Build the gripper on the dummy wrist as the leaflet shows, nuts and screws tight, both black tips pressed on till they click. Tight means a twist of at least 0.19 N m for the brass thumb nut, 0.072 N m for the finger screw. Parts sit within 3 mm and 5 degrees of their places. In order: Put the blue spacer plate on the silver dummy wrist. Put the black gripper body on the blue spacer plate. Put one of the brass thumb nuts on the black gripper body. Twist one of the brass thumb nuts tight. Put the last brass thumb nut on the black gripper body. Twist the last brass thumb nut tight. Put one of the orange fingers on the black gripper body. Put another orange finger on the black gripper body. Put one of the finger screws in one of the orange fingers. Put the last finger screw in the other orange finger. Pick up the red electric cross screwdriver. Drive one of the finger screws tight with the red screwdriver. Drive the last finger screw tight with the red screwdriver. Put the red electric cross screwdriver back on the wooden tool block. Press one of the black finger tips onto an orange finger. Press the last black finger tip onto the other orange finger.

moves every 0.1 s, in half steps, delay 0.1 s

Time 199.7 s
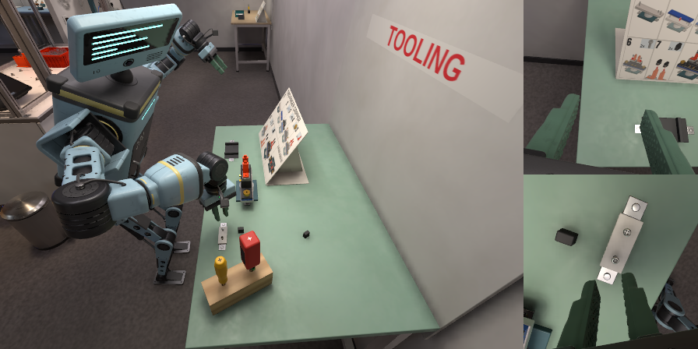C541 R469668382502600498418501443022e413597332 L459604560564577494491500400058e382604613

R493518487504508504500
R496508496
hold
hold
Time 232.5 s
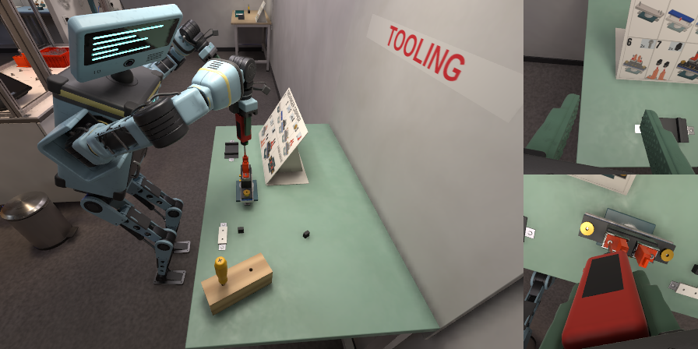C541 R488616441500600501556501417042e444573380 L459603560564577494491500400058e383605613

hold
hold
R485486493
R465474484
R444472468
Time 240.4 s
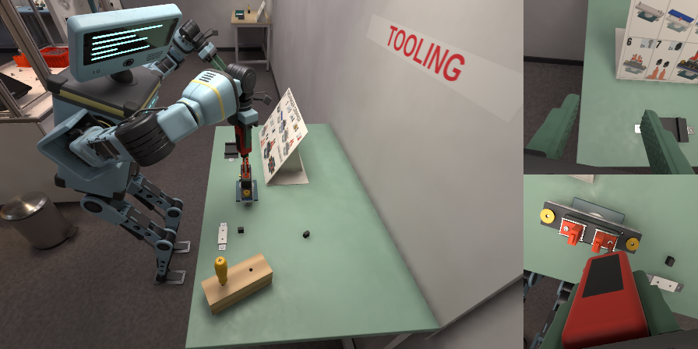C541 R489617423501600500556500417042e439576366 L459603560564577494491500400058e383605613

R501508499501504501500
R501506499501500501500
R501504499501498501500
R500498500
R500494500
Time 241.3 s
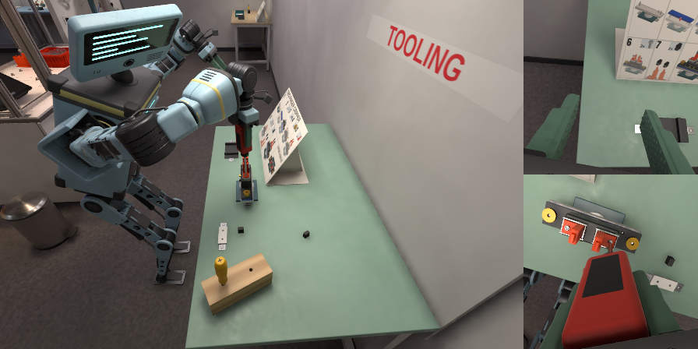C541 R489615423500600501556501417042e439576366 L459603560564577494491500400058e383605613

R500498500
hold
R500490492
R502478473
R504474446500502500500
R507480418499504501500
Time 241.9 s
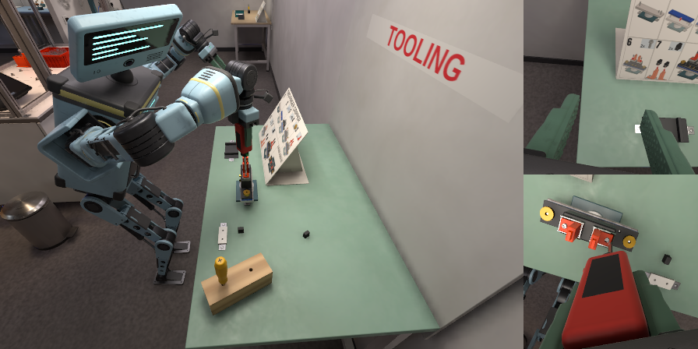C541 R489613420500600501557501418042e439575365 L459604560564577494491500400058e383605613

R509492400499506501500
R508502395500506500500
R508508395499504499500e468516453
R508512398497504500500e468514458
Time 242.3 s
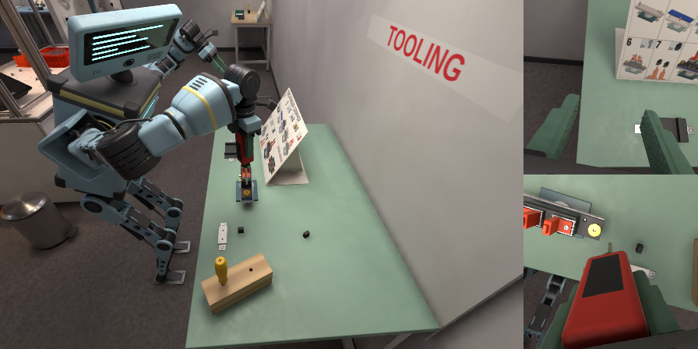C541 R491612400500600501553501416042e433578355 L459604560564577494491500400058e383605613

R508514398499504501500e470516463
R508518398500504500500
R508522398499504499500
R508520401499504499500
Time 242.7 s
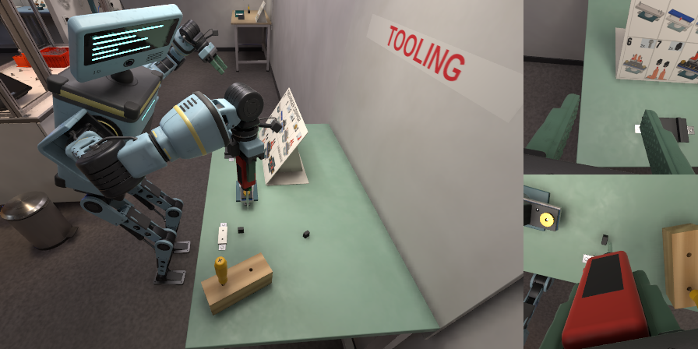C541 R493615377500600500551500414042e426582347 L459604560564577494491500400058e383605613

R508522401499504501500
R508524401499504501500
R507522404500504500500
R507518410500504500500e490506493
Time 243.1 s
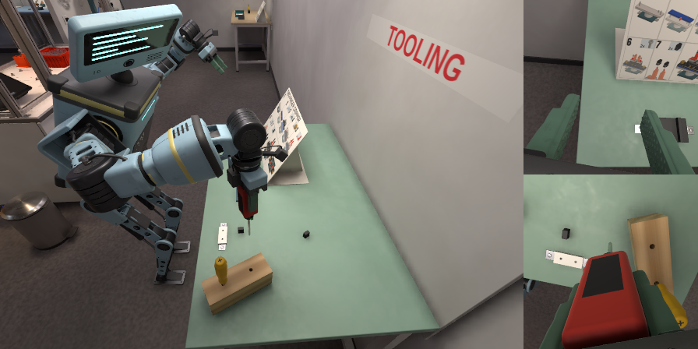C541 R495621355500600500548500413042e423587342 L459603560564577494491500400058e383605613

R506514425497504500500
R505508445
R503506466499502499500
R502500487
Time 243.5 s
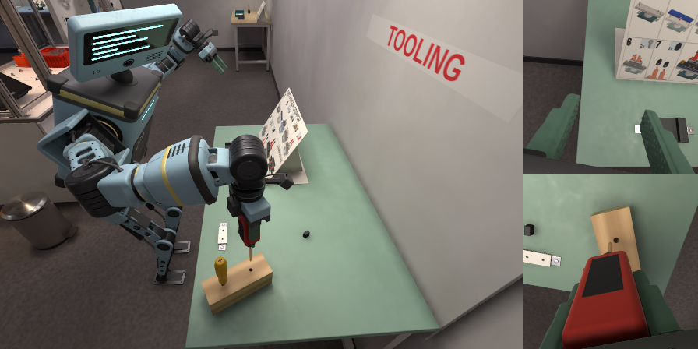C541 R496625338499600499546499411042e422588341 L459604560564577494491500400058e383605613

R500496497500500500500
hold
hold
R499520504
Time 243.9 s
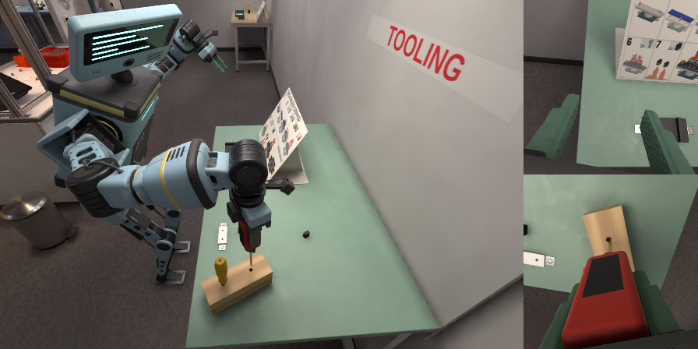C541 R496625336500600499546499411042e422588341 L459604560564577494491500400058e383605613

R497542506
R497556503
R499560501
R500560500
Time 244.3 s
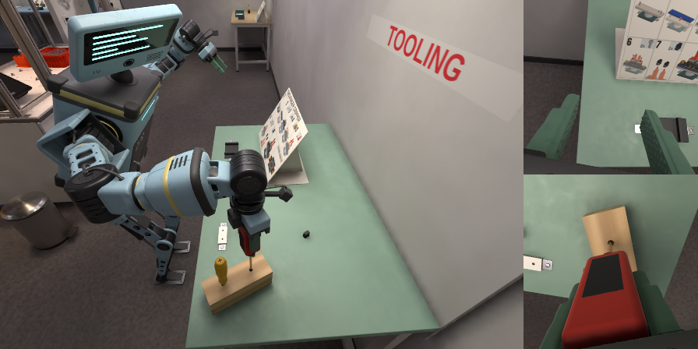C541 R496633337500600499546499411042e421592339 L459604560564577494491500400058e383605613

R499554499
R499542501
R499530501
R499516501
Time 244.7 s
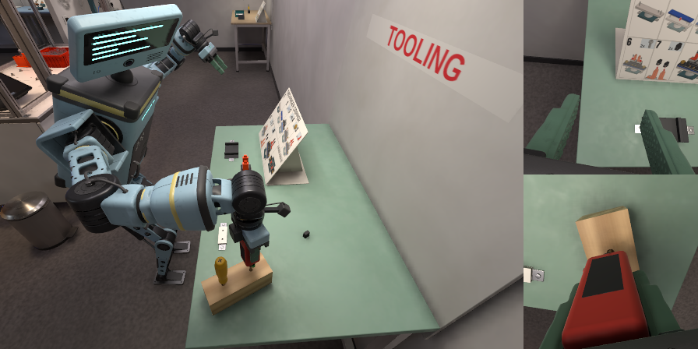C541 R496646337500600498546499411042e420597337 L459604560564577494491500400058e383605613

hold
hold
hold
R500498500500500500500
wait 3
R500500500500500500514
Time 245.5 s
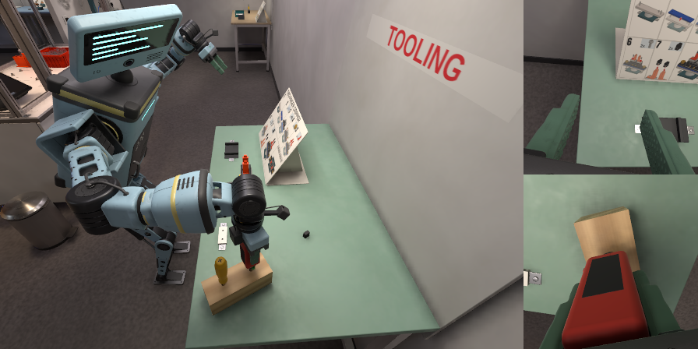C541 R496647337500600498546498411042e420597337 L459604560564577494491500400058e383605613

hold
hold
hold
R500490500
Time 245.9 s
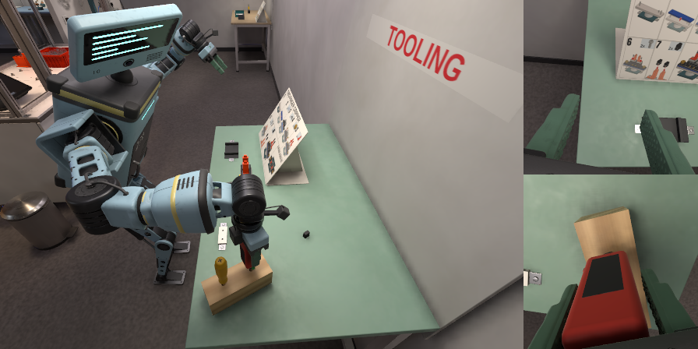C541 R496647337500600498546498411056e420597337 L459604560564577494491500400058e383605613

R500466500501500501500
R501440501
R500418503
R497412511500502497500
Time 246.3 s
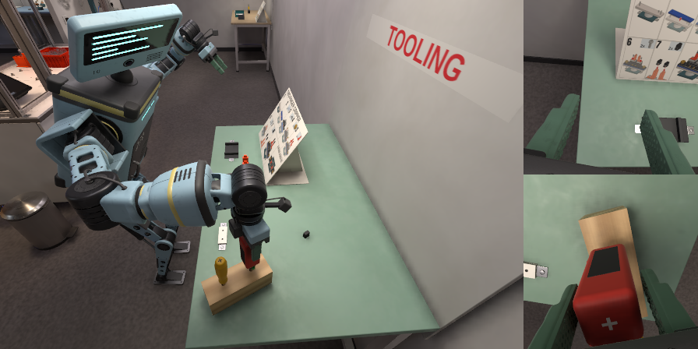C541 R496635337500600499546499411056e421593338 L459604560564577494491500400058e383605613

R492426535504506490500
R486450558509510483500
R482476573512512478500
R480502580512514475477
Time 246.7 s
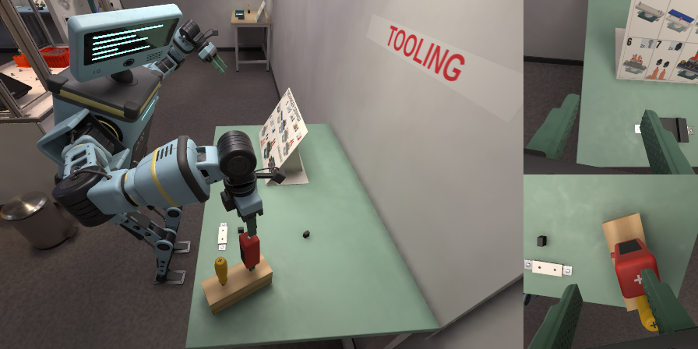C541 R494623346509600503541499409056e418591337 L459604560564577494491500400058e383605613

R483524577512516472500e447520468
R486542572510516470500
R483558566512516472500
R485570562512516472500
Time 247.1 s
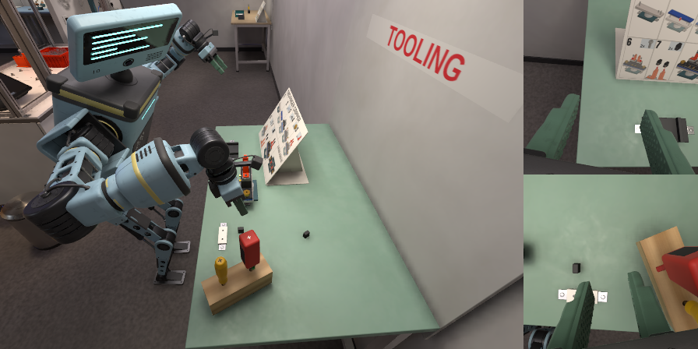C541 R490629362531595508529499404033e407595330 L459604560564577494491500400058e382604613

R486578555510514473500
R488584548508512476500
R488588542505510479500
R489586538505508482500
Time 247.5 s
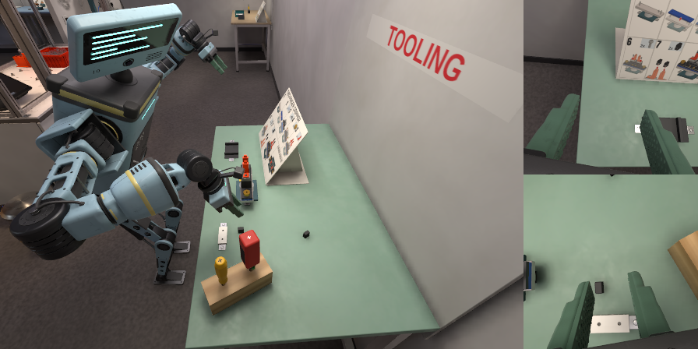C541 R487649375551586509518500402033e398604325 L459604560564577494491500400058e382604613

R489582532505508485500
R491572528503506486500
R493556521503504489500
R494536514
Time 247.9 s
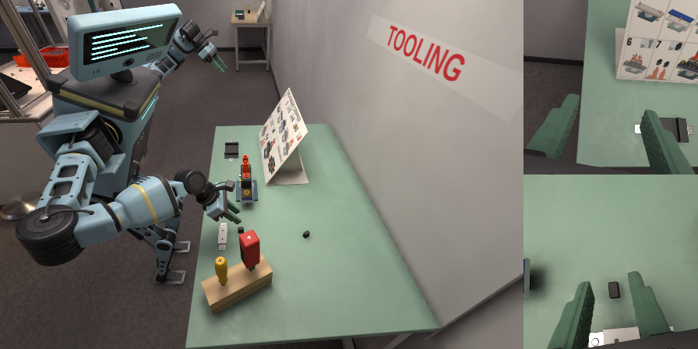C541 R485663381559580508513500401033e397608325 L459604560564577494491500400058e382604613

R497518506
hold
hold
R510520499499506499500e514498503
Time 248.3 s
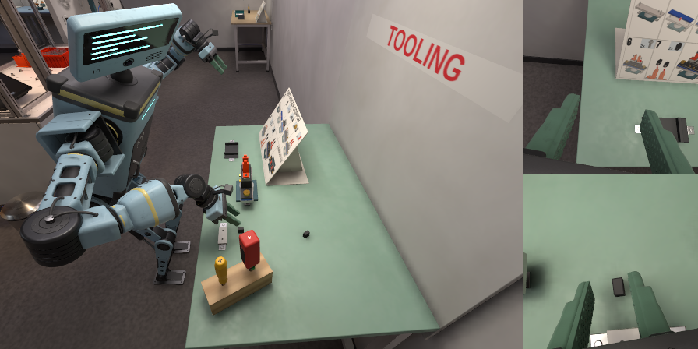C541 R485667382560580508513501401033e398609325 L459604560564577494491500400058e382604613

R518540499500510497500e530502510
R518548499499508499500e528506509
R511546500499506499500e524506508
R503540500
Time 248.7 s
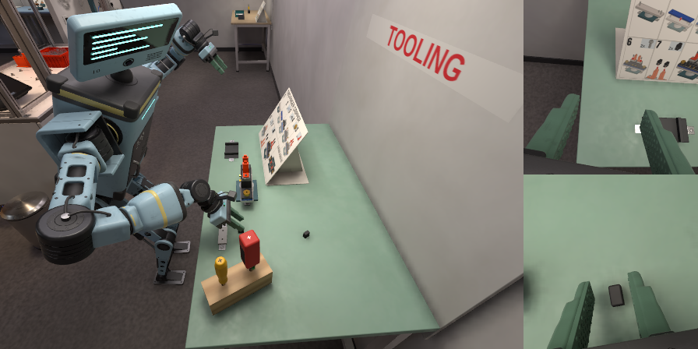C541 R488675382561579504507500400033e402610327 L459604560564577494491500400058e382604613

R500532500
R500520500
hold
hold
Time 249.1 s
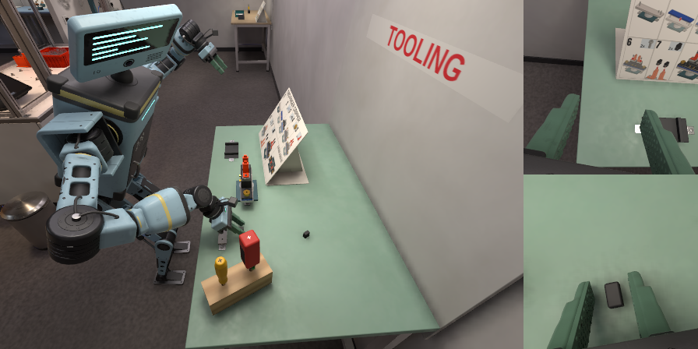C541 R488681382562579504506500400033e405611328 L459603560564577494491500400058e383605613

hold
R500500500500500500467
hold
hold
hold
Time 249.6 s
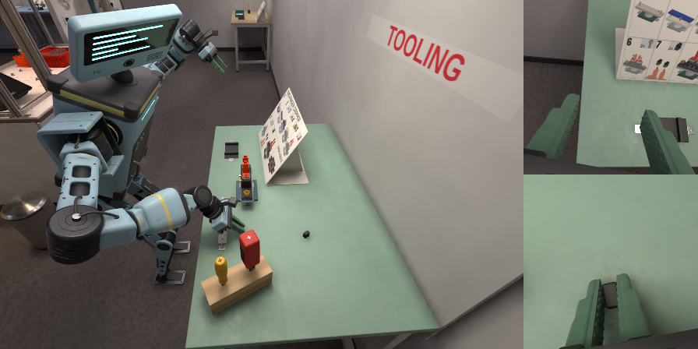C541 R488681382562578504506500400012e405611328 L459604560564577494491500400058e383605613

hold
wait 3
R500478500
R499454501
R498440513
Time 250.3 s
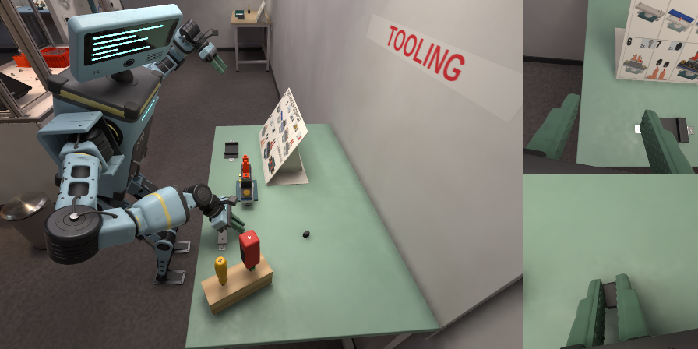C541 R488678382562578504506500400012e405611327 L459604560564577494491500400058e383605613

R497436525
R494428542
R489426555500502503500
R486426563e541466519
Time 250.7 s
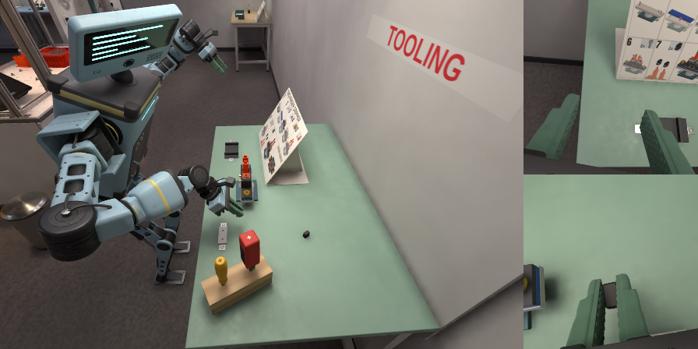C541 R486661390561579504506500400012e407606328 L459604560564577494491500400058e383605613

R487428568
R489430572
R490434573
R493438576500502500500e560456548
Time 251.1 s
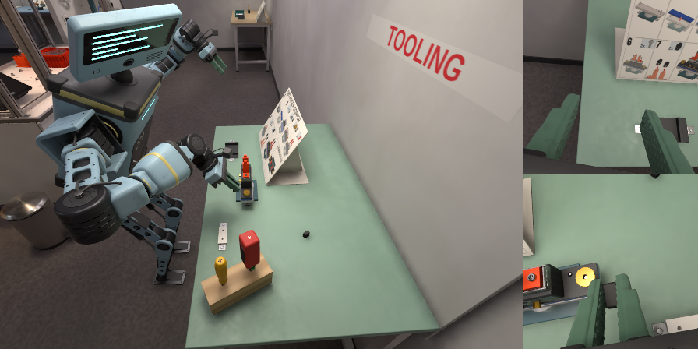C541 R484647404561579503505500400012e415600333 L459604560564577494491500400058e383605613

R496442579e560450551
R501450576
R509460569
R510474557
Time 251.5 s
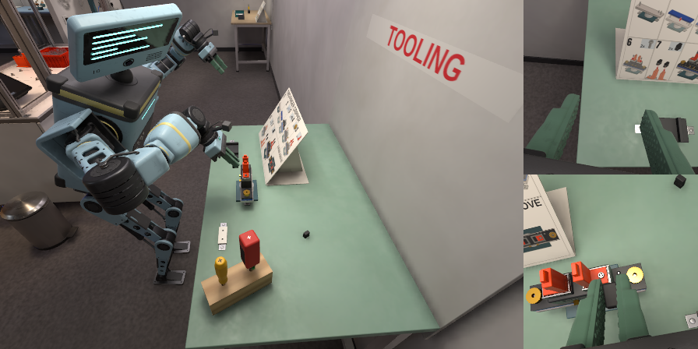C541 R484634422561579502504499400012e430589347 L459604560564577494491500400058e382605613

R509480541
R507490521
hold
hold
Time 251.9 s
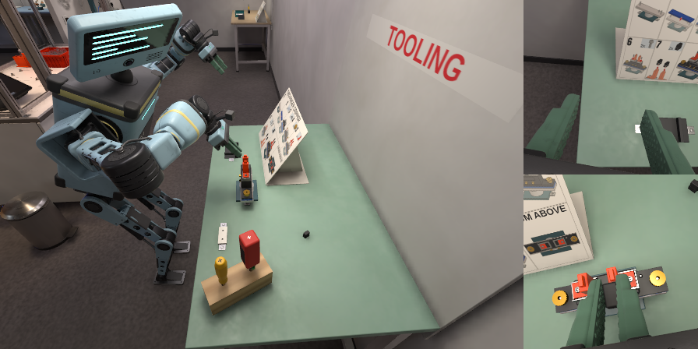C541 R485632428561579502504500400012e434587352 L459604560564577494491500400058e383605613

hold
R518504502501500499500
R535510502503500497500
R531516501503500497500e504508501
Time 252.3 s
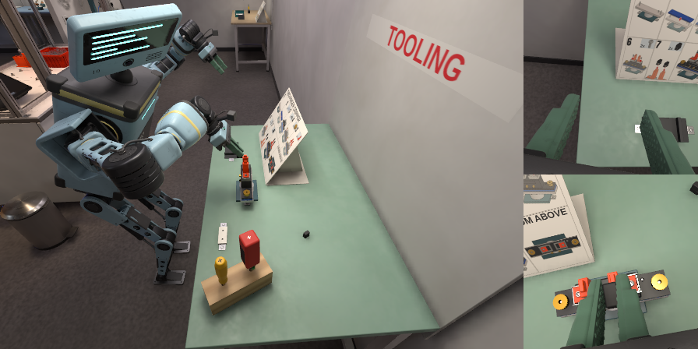C541 R489633428562579503504501400012e435588353 L459604560564577494491500400058e382605613

R517518500e501504499
R507512502501500499500
R503506500
hold
